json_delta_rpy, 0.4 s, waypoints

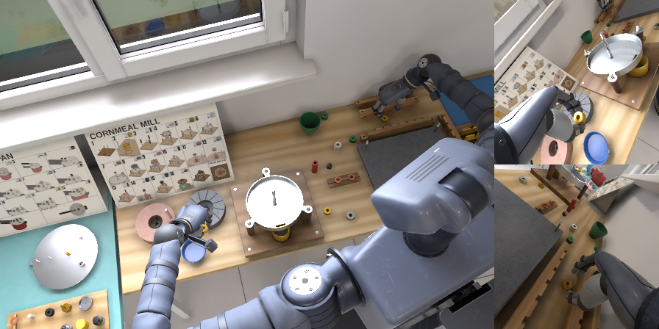R 544 -411 48, 0 0 -100, 26 97 0, 36, tips 15 22 124, 24 73 125, 7 72 125, -10 40 66, -22 39 59. L 433 353 154, 0 1 -100, -70 71 0, 17, tips 15 -31 124, 24 -63 125, 6 -62 125, -10 -43 56, -22 -42 51. Base. Camera -47 341 1307, 46 -15 -88, -46 -88 -9

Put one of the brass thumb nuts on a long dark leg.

{"right": {"position": {"x": 0.1, "y": 0.0, "z": -0.2}, "thumb": {"thumb_x": 0.1, "thumb_y": -0.2, "thumb_z": 0.0}, "index": {"index_x": -0.1, "index_y": 0.2, "index_z": 0.3}, "middle": {"middle_x": 0.0, "middle_y": 0.2, "middle_z": 0.1}, "ring": {"ring_x": 0.0, "ring_y": 0.0, "ring_z": 0.1}, "little": {"little_x": 0.1, "little_y": 0.0, "little_z": 0.0}}, "left": {"position": {"x": -27.3, "y": -93.8, "z": 0.5}, "rotation": {"roll": -0.3, "pitch": -0.1, "yaw": -7.1}, "grip": 0.02, "thumb": {"thumb_x": 1.0, "thumb_y": -15.7, "thumb_z": -5.0}, "index": {"index_x": -1.7, "index_y": 9.2, "index_z": -3.2}, "middle": {"middle_x": -0.1, "middle_y": 8.5, "middle_z": -3.5}, "ring": {"ring_x": -0.1, "ring_y": -0.2, "ring_z": -0.4}, "little": {"little_x": 0.5, "little_y": 0.7, "little_z": 0.0}}, "base": {"forward": 0.1, "left": 0.0, "turn_left": 0.0}}
